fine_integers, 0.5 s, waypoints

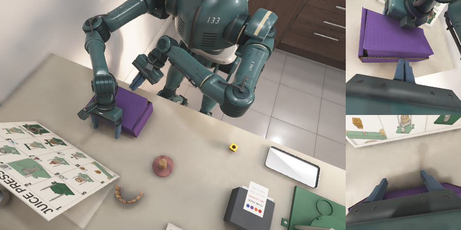R 617 -83 888, 40 8 -91, 15 -99 -2, 88. L 428 -90 949, 66 -33 -67, -15 -94 32, 2. Base. Camera 714 274 1604, -37 -23 -90, -56 83 2
61653,-8257,88787,-30148,-2142,-6390,8817,42763,-8977,94949,25866,-334,10280,234,0,0,0

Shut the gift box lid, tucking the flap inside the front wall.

61792,-8318,88262,-30094,-2212,-6583,8817,45980,-9580,99381,25891,-384,10214,617,4,13,1
